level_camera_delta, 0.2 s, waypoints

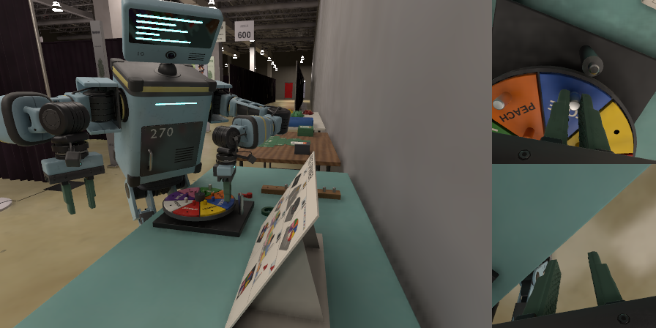R -395 265 585, 0 100 0, -68 0 -73, 32. L -64 353 851, 0 100 0, -9 0 -100, 12. Base. Camera 433, 0 27 96, 100 0 0

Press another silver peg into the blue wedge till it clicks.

R500500500 L501512501501500500488 B500500500
